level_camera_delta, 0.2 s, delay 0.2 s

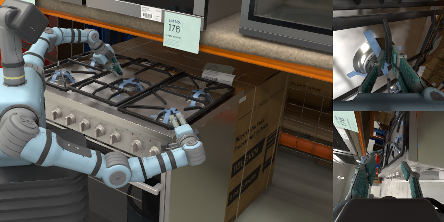R 71 741 1411, -18 13 98, 29 95 -8, 60. L -201 781 2019, 47 82 31, 49 -54 68, 14. Camera 1719, 2 44 90, 100 -4 0

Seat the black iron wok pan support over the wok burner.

R499499498500500500500 L495492500502500501486
